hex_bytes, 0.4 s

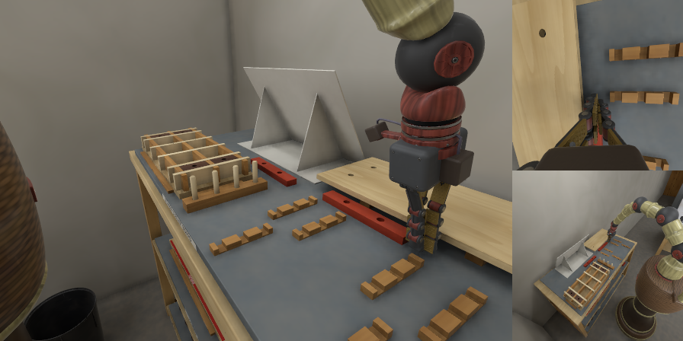R 248 277 363, 18 98 11, -84 21 -50, 0. Base. Camera 321, -1 38 92, 100 3 0

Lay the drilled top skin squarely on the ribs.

66F803801800800800FF5800800800
